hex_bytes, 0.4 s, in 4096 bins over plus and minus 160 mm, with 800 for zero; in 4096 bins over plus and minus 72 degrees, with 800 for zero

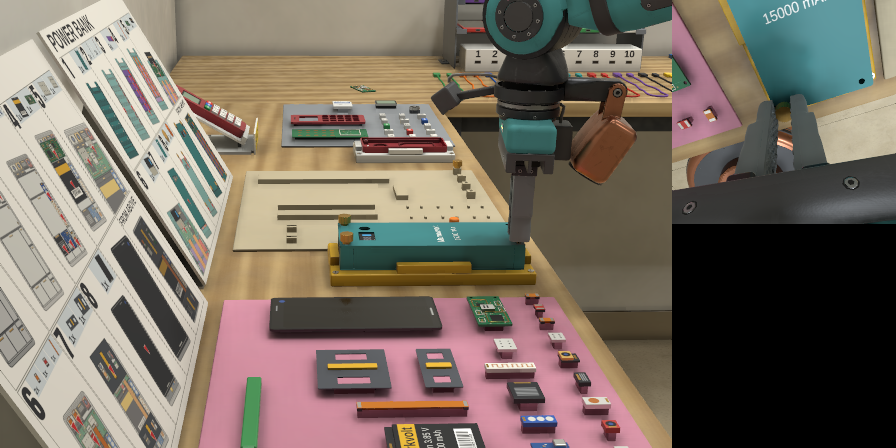R 196 329 992, 0 100 0, 9 0 100, 12. Camera 1208, 0 31 95, 100 -1 0

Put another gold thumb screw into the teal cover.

800801800800800800C08
